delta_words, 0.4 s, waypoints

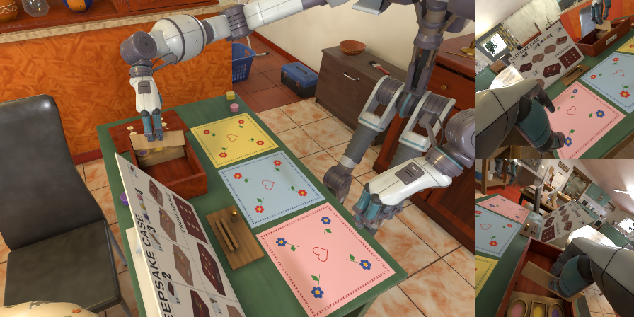R -247 560 740, 2 100 -8, 15 -9 -98, 0, tips 21 48 153, 29 67 155, 6 68 154. L 305 541 408, -1 100 1, 95 0 31, 32, tips 21 -22 153, 22 -95 155, 8 -55 93. Base. Camera 695, 0 67 74, 100 0 0

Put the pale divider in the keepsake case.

R left 1 down 8 ccw 11t502517494i500489496m501494497 L right 0 open 1t499500500i500499500m500500500 B500500500
